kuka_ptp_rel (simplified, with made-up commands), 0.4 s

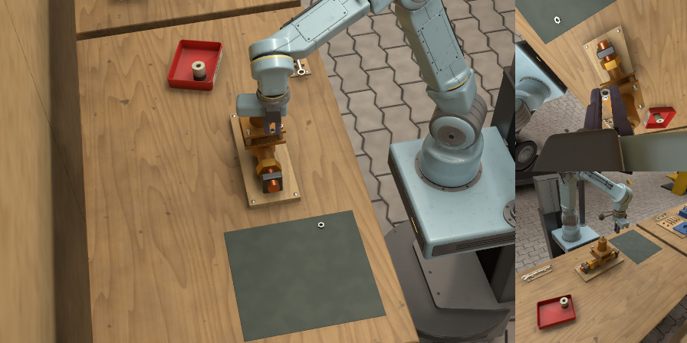R joints 34 19 52 95 -40 88 -82, 505 52 218, -1 2 -100, 98 -22 -1, 12. Torso joints 427. Base. Camera 693 1210 1480, -8 -64 -77, -98 18 -5

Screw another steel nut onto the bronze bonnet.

PTP_REL {A1 5.49, A2 3.39, A3 -1.82, A4 -13.35, A5 -7.60, A6 14.53, A7 -21.61}
GRIP(2.3)
